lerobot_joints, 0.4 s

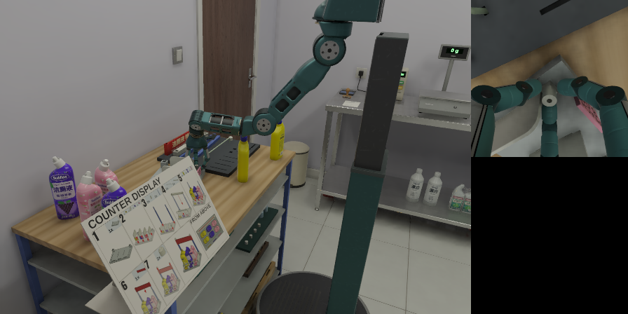R joints -14 30 64 -36 -79 -109, 574 61 47, 1 3 -100, -58 82 2, 21, tips 0 -19 152, 17 10 152, -16 9 152. Torso joints 788. Base. Camera -140 1268 718, 37 -84 -41, -91 -41 2
{"j1.pos": -13.9, "j2.pos": 30.1, "j3.pos": 64.2, "j4.pos": -36.0, "j5.pos": -79.4, "j6.pos": -108.7, "grip.pos": 14, "thumb_x.pos": 0.0, "thumb_y.pos": -19.0, "thumb_z.pos": 151.9, "index_x.pos": 16.6, "index_y.pos": 9.6, "index_z.pos": 151.9, "middle_x.pos": -16.2, "middle_y.pos": 9.4, "middle_z.pos": 152.2, "t1.pos": 787.9, "forward.pos": 0.0, "left.pos": 0.0, "turn_left.pos": 0.0}

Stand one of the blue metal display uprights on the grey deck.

{"j1.pos": -14.0, "j2.pos": 29.8, "j3.pos": 68.8, "j4.pos": -35.7, "j5.pos": -83.1, "j6.pos": -111.3, "grip.pos": 17, "thumb_x.pos": 0.0, "thumb_y.pos": -22.6, "thumb_z.pos": 152.0, "index_x.pos": 19.9, "index_y.pos": 11.5, "index_z.pos": 152.3, "middle_x.pos": -19.9, "middle_y.pos": 11.7, "middle_z.pos": 152.2, "t1.pos": 787.9, "forward.pos": -0.1, "left.pos": 0.0, "turn_left.pos": 0.0}
